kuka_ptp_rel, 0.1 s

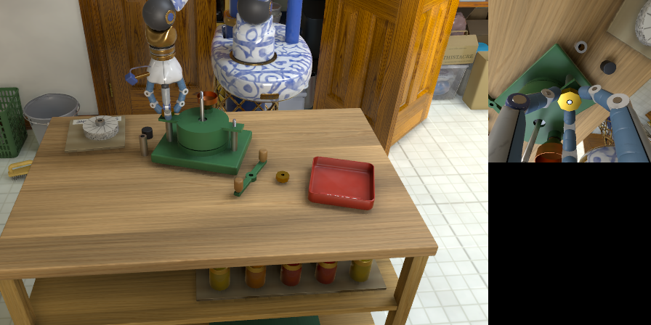R joints 18 34 -19 88 13 60 136, 492 -265 122, 0 1 -100, -100 -5 0, 30, tips 0 -23 147, 20 11 147, -20 12 148. Torso joints 524. Base. Camera 1601 -176 761, -80 8 -59, 8 100 2

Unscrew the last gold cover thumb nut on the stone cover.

PTP_REL {A1 0.00, A2 -0.06, A3 -0.01, A4 0.05, A5 -0.01, A6 -0.01, A7 -0.01}
GRIP(13.3)
SET_thumb({thumb_x 0.0, thumb_y 5.2, thumb_z -1.8})
SET_index({index_x -6.6, index_y -3.6, index_z -3.3})
SET_middle({middle_x 6.3, middle_y -4.0, middle_z -2.8})
